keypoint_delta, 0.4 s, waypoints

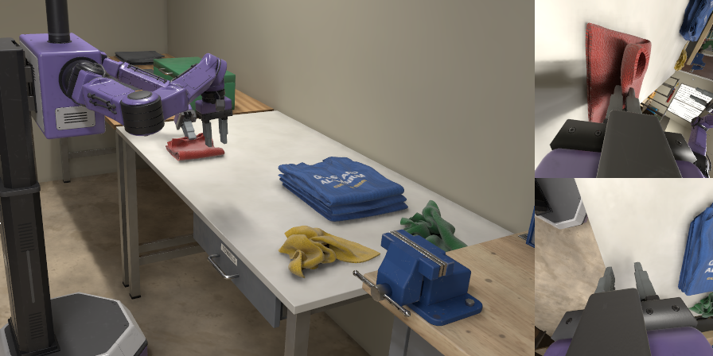R -124 555 1671, 7 100 4, 88 -8 47, 37. L -249 700 2120, 38 61 -69, 28 -79 -55, 10. Base. Camera 1546, 2 37 93, 100 -5 0

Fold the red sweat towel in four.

R500500500 L495513509503492496506486490 B500500500
